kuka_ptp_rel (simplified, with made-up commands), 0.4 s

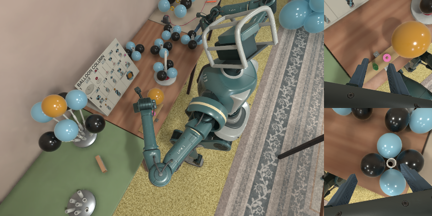R joints 43 112 -67 113 -63 43 -42, 337 -481 108, 37 25 -90, 55 -84 0, 90. L joints 79 81 -72 135 -88 71 4, 363 236 181, 27 -32 -91, -77 -64 0, 39. Torso joints 318. Base. Camera 54 639 1144, 21 -41 -89, -89 -46 0

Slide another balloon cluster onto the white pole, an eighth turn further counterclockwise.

R: PTP_REL {A1 0.38, A2 2.70, A3 -2.69, A4 -2.17, A5 2.57, A6 -2.13, A7 0.28}
